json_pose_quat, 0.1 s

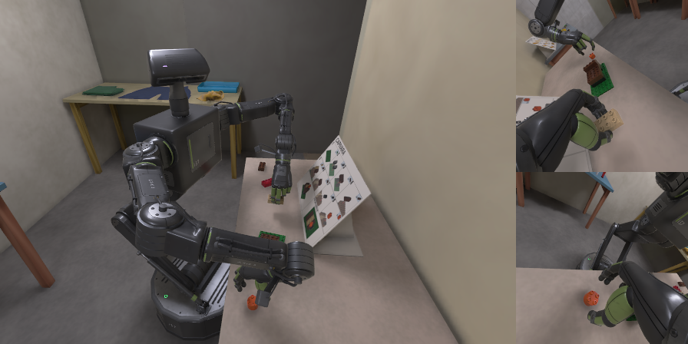R 454 -330 54, 0 -1 -100, -97 24 0, 62, tips 15 9 125, 24 85 125, 6 85 125, -10 40 66, -21 39 60. L 380 68 72, 0 0 -100, -26 96 0, 26, tips 15 -24 124, 23 -66 125, 6 -65 126, -10 -43 56, -22 -42 51. Base. Camera 607 -697 680, -32 79 -52, 92 39 2
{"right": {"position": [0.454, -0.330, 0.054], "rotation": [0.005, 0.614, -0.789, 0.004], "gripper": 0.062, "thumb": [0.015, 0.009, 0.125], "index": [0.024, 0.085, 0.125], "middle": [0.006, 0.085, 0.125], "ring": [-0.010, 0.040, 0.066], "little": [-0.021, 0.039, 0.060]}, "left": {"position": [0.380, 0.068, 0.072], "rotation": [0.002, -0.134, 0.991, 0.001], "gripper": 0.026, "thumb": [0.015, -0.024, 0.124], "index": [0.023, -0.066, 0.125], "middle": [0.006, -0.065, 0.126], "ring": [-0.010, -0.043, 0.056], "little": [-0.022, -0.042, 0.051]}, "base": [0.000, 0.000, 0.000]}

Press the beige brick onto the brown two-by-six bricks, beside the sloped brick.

{"right": {"position": [0.453, -0.330, 0.054], "thumb": [0.015, 0.008, 0.125], "middle": [0.006, 0.086, 0.125]}, "left": {"position": [0.383, 0.058, 0.043], "rotation": [0.006, -0.107, 0.994, -0.002], "gripper": 0.012, "thumb": [0.016, -0.045, 0.119], "index": [0.022, -0.056, 0.122], "middle": [0.005, -0.054, 0.121], "ring": [-0.010, -0.042, 0.056]}}
